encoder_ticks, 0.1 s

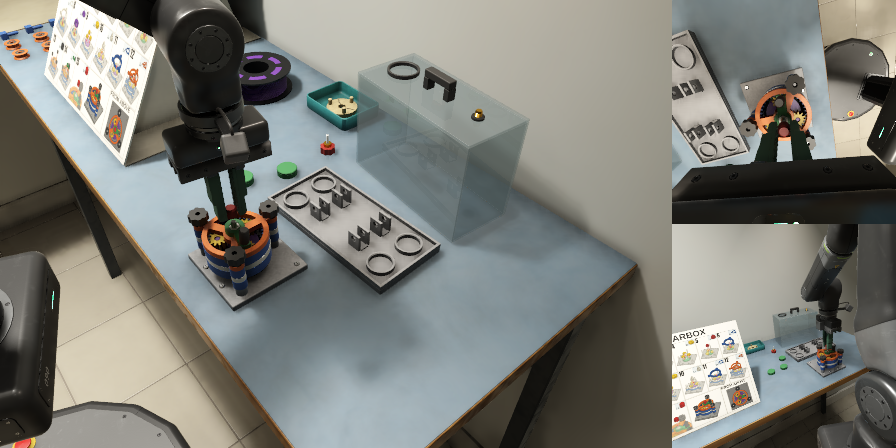R joints -10 23 106 0 50 88, 435 1 111, 0 0 -100, -98 -21 0, 15. Torso joints 458. Base. Camera 407 -542 567, 22 70 -68, 95 -31 -1
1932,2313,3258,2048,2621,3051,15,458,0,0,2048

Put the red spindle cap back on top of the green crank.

1932,2328,3266,2048,2598,3051,0,458,0,0,2048
